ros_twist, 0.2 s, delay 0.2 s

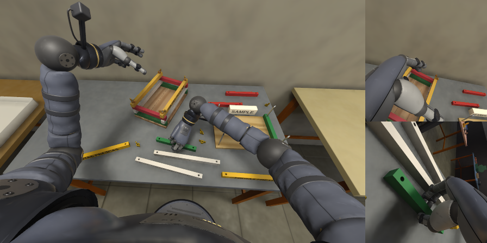R 418 101 20, 3 44 -90, -100 6 0, 13, tips 15 33 124, 24 62 125, 6 61 125, -9 40 59, -21 40 53. L 535 233 360, 35 -73 -58, -91 -42 -1, 96, tips 15 12 123, 23 -106 124, 6 -106 125, -10 -40 67, -22 -39 60. Base. Camera 122 14 625, 58 11 -81, 18 -98 0

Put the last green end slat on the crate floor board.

right_twist: {linear: {x: 0.045, y: -0.072, z: 0.089}, angular: {x: 0.02, y: 0.00, z: -0.51}}
right_gripper: {position: 0.000}
right_thumb: {thumb_x: 0.000, thumb_y: 0.007, thumb_z: -0.004}
right_index: {index_x: 0.000, index_y: 0.000, index_z: 0.000}
right_middle: {middle_x: 0.000, middle_y: 0.000, middle_z: 0.000}
right_ring: {ring_x: -0.002, ring_y: 0.004, ring_z: -0.005}
right_little: {little_x: 0.000, little_y: 0.000, little_z: 0.000}
left_twist: {linear: {x: 0.000, y: 0.000, z: 0.000}, angular: {x: 0.00, y: 0.00, z: 0.00}}
left_gripper: {position: 0.096}
left_thumb: {thumb_x: 0.000, thumb_y: 0.000, thumb_z: 0.000}
left_index: {index_x: 0.000, index_y: 0.000, index_z: 0.000}
left_middle: {middle_x: 0.000, middle_y: 0.000, middle_z: 0.000}
left_ring: {ring_x: 0.000, ring_y: 0.000, ring_z: 0.000}
left_little: {little_x: 0.000, little_y: 0.000, little_z: 0.000}
cmd_vel: {linear: {x: 0.000, y: 0.000}, angular: {z: 0.00}}
